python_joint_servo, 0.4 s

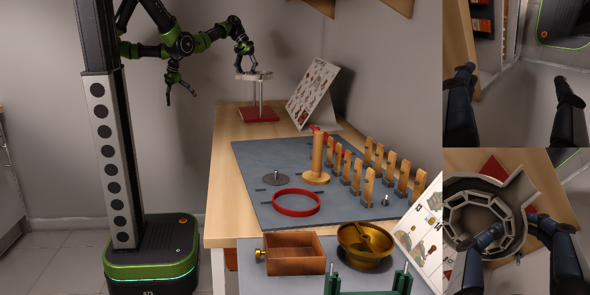R joints -46 30 76 -42 -96 -109, 532 140 1093, 2 -3 -100, -83 55 -3, 30, tips 0 -25 145, 12 23 146, -12 23 146. L joints -1 -43 129 0 -108 0, 191 221 960, 30 0 -95, -95 0 -30, 126, tips 0 75 145, 12 -74 147, -12 -74 147. Torso joints 816. Base. Camera 394 -1522 1339, 0 93 -36, 100 -1 -4
right.servo_j([-0.809, 0.530, 1.329, -0.726, -1.680, -1.903])
right.gripper.move(0.030)
right.move_thumb(0.000, -0.025, 0.145)
right.move_index(0.012, 0.023, 0.146)
right.move_middle(-0.012, 0.023, 0.146)
left.servo_j([-0.010, -0.749, 2.245, 0.001, -1.890, 0.008])
left.gripper.move(0.126)
left.move_thumb(0.000, 0.075, 0.145)
left.move_index(0.012, -0.074, 0.147)
left.move_middle(-0.012, -0.074, 0.147)
torso.move(0.816)
base.move(0.000, 0.000, 0.000)

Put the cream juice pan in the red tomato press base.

right.servo_j([-0.813, 0.512, 1.328, -0.737, -1.650, -1.890])
right.gripper.move(0.016)
right.move_thumb(0.000, 0.006, 0.131)
right.move_index(0.012, -0.002, 0.136)
right.move_middle(-0.012, -0.002, 0.136)
left.servo_j([-0.011, -0.750, 2.245, 0.001, -1.889, 0.009])
